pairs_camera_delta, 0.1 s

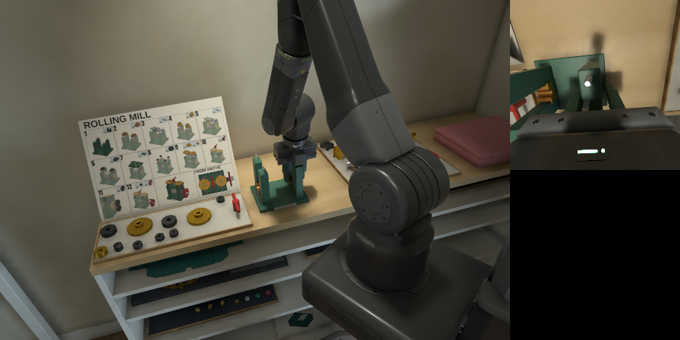R 116 17 981, 5 75 66, 97 -20 15, 38. Camera 629, -9 -83 -55

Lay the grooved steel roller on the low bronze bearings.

position x=-2 y=-23 z=-15 rotation rx=-0.3 ry=+1.5 rz=+1.4
